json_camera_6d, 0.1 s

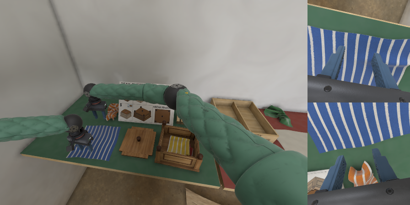R -363 98 878, 0 80 60, -100 -3 4, 47. L -383 263 731, 0 80 61, -98 -11 14, 48. Camera 718, 1 -80 -60
{"right": {"position": [-0.363, 0.098, 0.878], "rotation": [-0.052, 0.594, -0.803, -0.999, -0.031, 0.041], "gripper": 0.047}, "left": {"position": [-0.383, 0.263, 0.731], "rotation": [-0.176, 0.596, -0.783, -0.984, -0.108, 0.139], "gripper": 0.048}}

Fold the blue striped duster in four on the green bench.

{"right": {"position": [-0.376, 0.112, 0.891], "rotation": [-0.049, 0.600, -0.799, -0.999, -0.033, 0.037], "gripper": 0.047}, "left": {"position": [-0.388, 0.269, 0.732], "rotation": [-0.107, 0.601, -0.792, -0.994, -0.072, 0.080], "gripper": 0.048}}
